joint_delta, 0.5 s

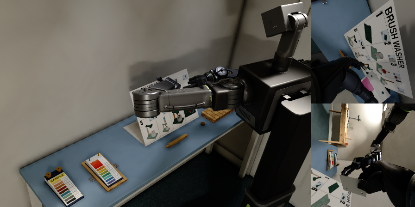R joints 48 27 -69 99 -57 29 59, 452 120 289, 46 76 -47, -63 65 43, 0, tips 12 34 104, 20 45 105, 5 44 106, -9 36 47, -18 35 42. L joints 82 78 -106 132 -122 35 5, 449 190 278, 57 -78 -24, -1 -30 95, 81, tips 13 10 103, 20 -89 104, 5 -90 105, -8 -34 55, -18 -33 50. Torso joints 863. Base. Camera -639 964 1157, 69 -43 -58, -48 -88 8

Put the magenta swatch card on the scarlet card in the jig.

Rt500510496i500497499m499494497r500499500l500500500 L493409521472463564595499t500499500i500499500m500501500r500500500l500500500 B500500500
